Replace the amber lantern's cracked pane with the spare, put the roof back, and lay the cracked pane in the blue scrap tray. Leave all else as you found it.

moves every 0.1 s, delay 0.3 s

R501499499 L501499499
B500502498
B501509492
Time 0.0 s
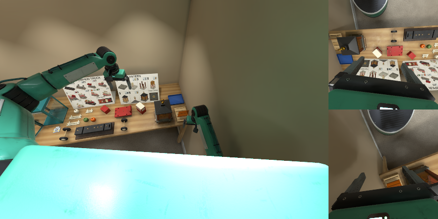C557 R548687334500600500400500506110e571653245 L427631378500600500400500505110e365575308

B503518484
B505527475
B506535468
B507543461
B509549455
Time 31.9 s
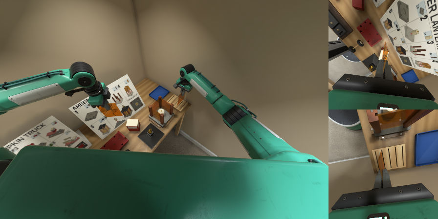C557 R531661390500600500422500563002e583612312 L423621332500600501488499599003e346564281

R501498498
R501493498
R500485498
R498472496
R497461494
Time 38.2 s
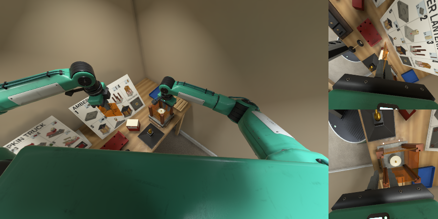C557 R499654352500600500422500563044e586605316 L423621332500600501488499599003e346564281

R467511461500500500505
R468515462
R471519465500500500503
R473519468
R479516474
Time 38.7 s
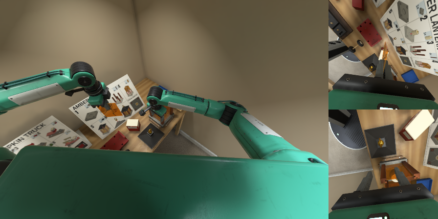C557 R483658333500600500422500563066e574611314 L423621332500600501488499599003e346564282

R486511482
R493505490
hold
hold
hold
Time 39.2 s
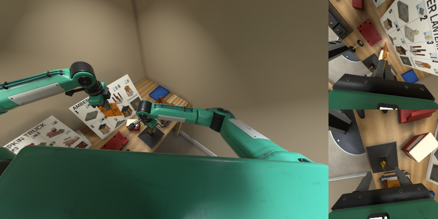C557 R473666322500600500422500563069e566617311 L424621332500600501488499599003e346564282

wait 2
R501506499
R501515500501500500494e499502498
R501527499e499506495
R501535499500500500493e498509492
R501537499e498511490
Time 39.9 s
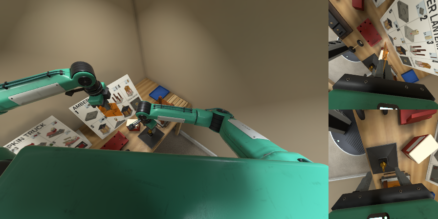C557 R473667322500600500422500563069e566618310 L424621332500600501488499599003e346564282

R501532499e497509491
R501523499e498507494
R501516498e498505496
R501507499
R500501499
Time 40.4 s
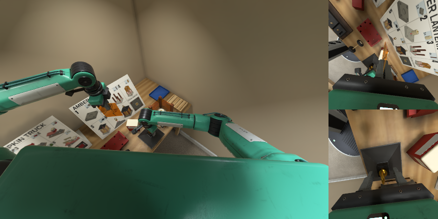C557 R473685322500600500422501563058e565623306 L424621332500600501488499599003e346565282

hold
R501499499500500501460
R501499499500500501460
R501499500501500500460
R501499499501500500490
